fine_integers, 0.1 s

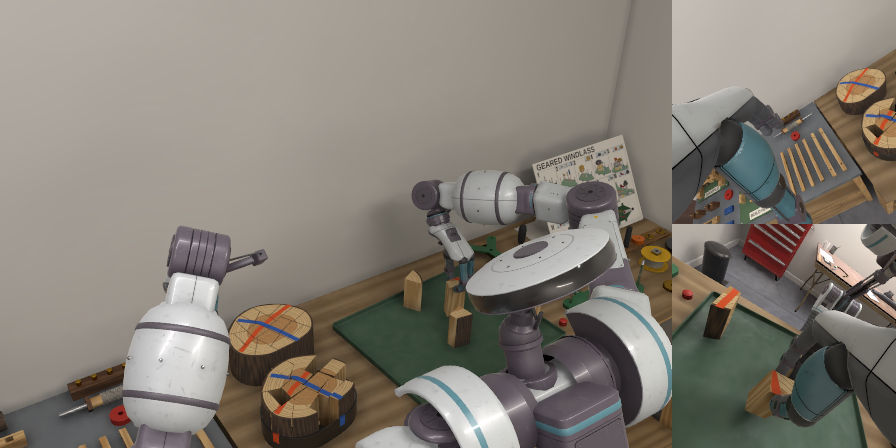R 705 -361 136, -2 0 -100, -100 7 2, 26, tips 21 33 153, 30 79 155, 6 81 154. L 434 476 515, 0 0 -100, -100 0 0, 119, tips 21 14 152, 30 -130 154, 6 -130 154. Base. Camera -607 812 1368, 73 -44 -52, -52 -85 -1
70462,-36067,13632,21314,-22893,-245,2645,2136,3314,15280,3029,7901,15459,592,8097,15402,43426,47598,51532,22199,-22207,-39,11900,2145,1365,15190,2991,-12964,15358,581,-13014,15448,0,0,0

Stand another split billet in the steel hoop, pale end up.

70346,-35808,19432,21313,-22877,-261,1181,2342,5039,14816,2982,6618,15074,602,7538,15220,43315,47641,51551,22202,-22208,-31,11900,2144,1365,15190,2992,-12962,15359,583,-13013,15448,-17,0,3
